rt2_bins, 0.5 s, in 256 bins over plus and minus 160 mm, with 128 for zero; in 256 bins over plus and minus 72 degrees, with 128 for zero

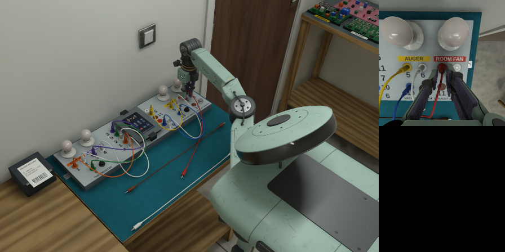R 804 -346 925, 4 0 -100, 1 -100 0, 18. Base. Camera -166 676 2112, 48 -52 -70, -70 -71 5

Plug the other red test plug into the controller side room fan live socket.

0 124 128 162 128 128 128 217 128 128 128
